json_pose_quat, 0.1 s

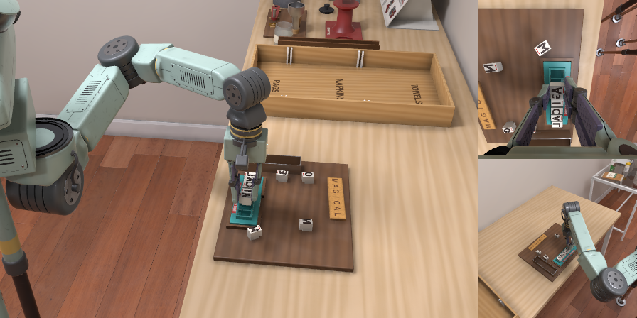R 618 -2 76, 0 0 -100, -92 39 0, 25. Base. Camera 332 -954 852, 22 79 -57, 96 -27 0
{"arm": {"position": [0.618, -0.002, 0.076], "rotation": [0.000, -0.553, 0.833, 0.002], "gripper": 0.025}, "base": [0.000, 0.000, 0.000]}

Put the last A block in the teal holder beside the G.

{"arm": {"position": [0.618, -0.002, 0.071], "gripper": 0.018}}
